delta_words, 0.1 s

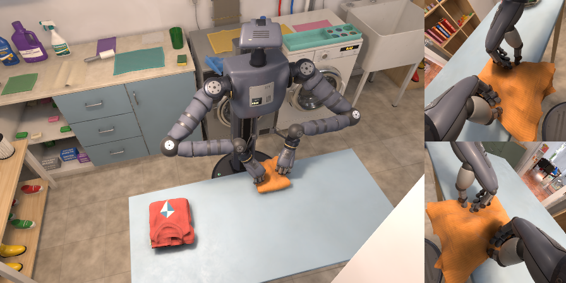R 151 1213 821, 1 99 12, 76 7 -65, 8, tips 15 36 124, 21 58 126, 4 59 125, -12 59 122, -28 61 110. L 266 1212 861, -7 99 10, 39 -7 92, 7, tips 15 -36 124, 21 -58 126, 4 -59 125, -12 -59 121, -28 -60 110. Base. Camera 1237, -5 75 66, 100 6 0

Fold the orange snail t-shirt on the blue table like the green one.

R right 1 down 2 near 8 tipnear 1 cw 1 open 2t500499500i500503501m499501501r500500500 L right 1 down 2 near 7 tipnear 1 ccw 1 open 3t500500501i500498500m500497502l500500500 B500500500
